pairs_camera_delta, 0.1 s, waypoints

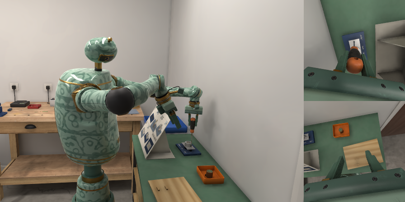R 109 102 1105, 43 85 30, 23 21 -95, 59. L 267 151 1588, -4 98 18, -98 -8 20, 32. Base. Camera 686, 4 -98 -21

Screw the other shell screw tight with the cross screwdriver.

R: position x=+0 y=+0 z=+0 | L: position x=-1 y=+0 z=-1 rotation rx=+2.0 ry=-50.9 rz=-11.4 grip=-32 | base forward=+0 left=+0 turn_left=+0.0
